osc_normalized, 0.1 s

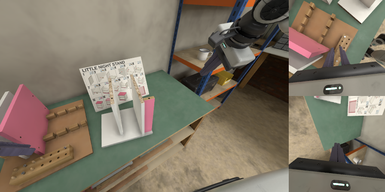R 460 -361 362, 46 -14 -87, 88 -3 47, 0. L 416 380 157, 25 -21 -95, -63 -78 1, 22. Base. Head -15 43. Camera 150 -21 591, 70 -19 -69, -26 -97 0

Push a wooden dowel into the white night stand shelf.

[0.000, 0.000, 0.000, 0.000, 0.000, 0.000, 0.92, -0.002, 0.006, -0.091, -0.011, -0.005, 0.052, 0.66, 0.000, 0.000, 0.000, 0.000, 0.000]
